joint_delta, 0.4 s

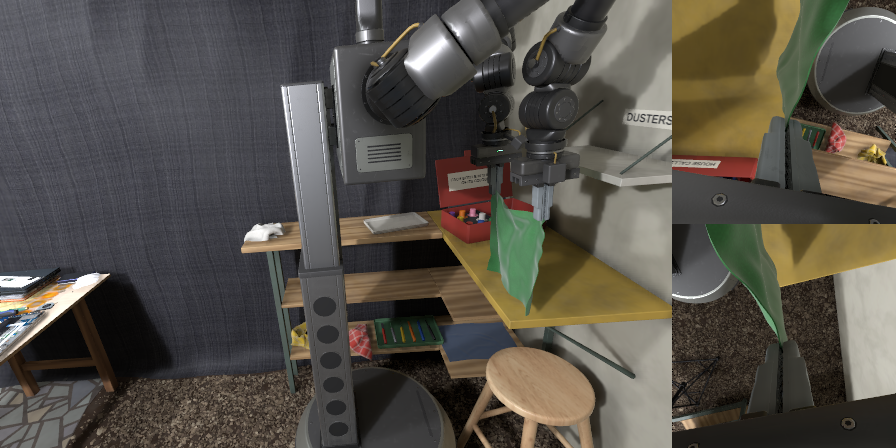R joints 128 19 -146 144 -38 -9 106, 359 -226 276, 7 -1 -100, 100 -3 7, 2. L joints 109 -8 -106 118 -66 5 123, 357 -21 273, 6 0 -100, -100 3 -6, 2. Torso joints 836. Base. Camera -72 -891 548, 0 93 -36, 100 -4 -8

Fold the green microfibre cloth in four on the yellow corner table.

R501497499500503501501499 L497499501506501499507498 B500500500
